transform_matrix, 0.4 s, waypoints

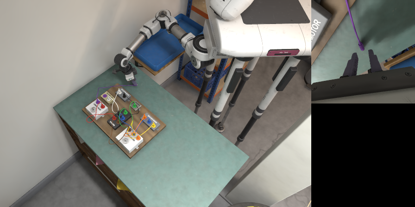R 615 -85 46, -30 -5 -95, 16 -99 0, 28. Base. Camera 562 946 1385, -5 -54 -84, -100 5 2
matrix: 0.940 0.157 -0.304 0.615 0.151 -0.988 -0.045 -0.085 -0.307 -0.003 -0.952 0.046; gripper: 0.028
base: 0.000 0.000 0.000

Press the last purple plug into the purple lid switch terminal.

matrix: 0.937 0.165 -0.309 0.616 0.158 -0.986 -0.047 -0.085 -0.313 -0.004 -0.950 0.044
